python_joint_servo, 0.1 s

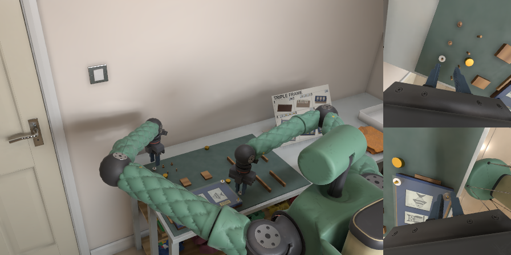R joints 92 33 -95 131 -92 86 -21, 519 -4 84, 0 0 -100, -87 -49 0, 18. L joints 104 37 -116 83 103 -75 -35, 909 255 75, 0 0 -100, -97 -24 0, 33. Torso joints 499. Base. Camera -443 774 1188, 74 -40 -53, -47 -88 1
right.servo_j([1.611, 0.569, -1.659, 2.291, -1.602, 1.500, -0.362])
right.gripper.move(0.018)
left.servo_j([1.822, 0.654, -2.021, 1.448, 1.806, -1.304, -0.614])
left.gripper.move(0.033)
torso.move(0.499)
base.move(0.000, 0.000, 0.000)

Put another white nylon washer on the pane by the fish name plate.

right.servo_j([1.610, 0.569, -1.660, 2.291, -1.604, 1.499, -0.361])
right.gripper.move(0.014)
left.servo_j([1.810, 0.631, -2.017, 1.401, 1.813, -1.299, -0.624])
torso.move(0.500)
